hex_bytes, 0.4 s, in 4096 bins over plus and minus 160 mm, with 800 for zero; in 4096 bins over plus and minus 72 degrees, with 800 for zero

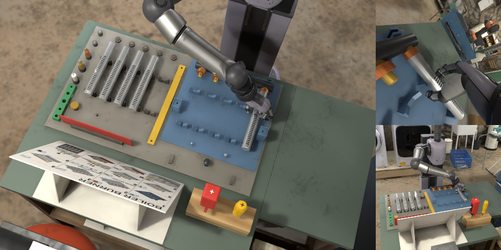R 256 1300 591, -4 99 -10, 95 0 -33, 37, tips 12 14 104, 20 64 105, 5 64 105, -8 34 54. Base. Camera 1344, 2 92 39, 100 -3 0

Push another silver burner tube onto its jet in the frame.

7F98017C7800800800885800800800800800800800800800800800800800800800
